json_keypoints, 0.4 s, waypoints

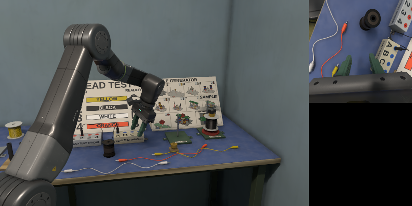R 621 186 112, -14 32 -93, 19 94 30, 44. Base. Camera -83 -516 535, 73 62 -29, 65 -76 0
{"arm": {"points": [638.3, 146.9, 223.8, 615.0, 155.9, 102.1, 627.1, 215.9, 121.1]}, "base": [0.0, 0.0, 0.000]}

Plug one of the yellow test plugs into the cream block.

{"arm": {"points": [702.0, 79.0, 200.1, 640.1, 91.1, 93.1, 672.8, 145.8, 99.6]}, "base": [0.1, -0.2, 0.000]}
